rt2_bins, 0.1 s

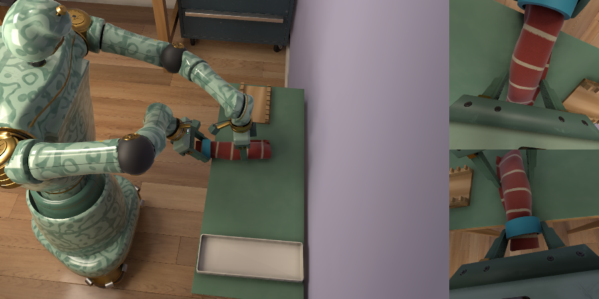R 532 45 20, 63 8 -77, 13 -99 0, 65. L 656 62 30, 10 2 -99, -13 99 1, 68. Base. Camera 688 -717 1133, -7 57 -82, 99 12 0

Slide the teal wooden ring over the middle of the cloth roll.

0 128 128 128 128 128 128 128 128 128 125 128 127 127 110 128 128 128
